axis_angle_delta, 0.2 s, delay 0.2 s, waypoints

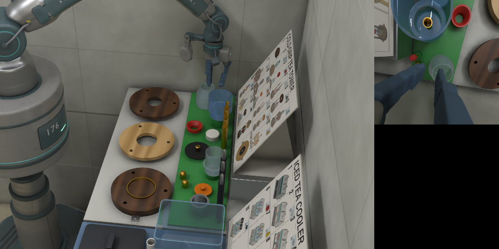R 522 449 110, 0 -1 -100, -98 -18 0, 26. Base. Camera 1070 -1076 1213, -30 72 -63, 92 40 2

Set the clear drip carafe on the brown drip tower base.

position: 0.2 0.0 -2.9; rotation: 0.67 -0.74 0.08 0.1
base: 0.0 0.0 0.0
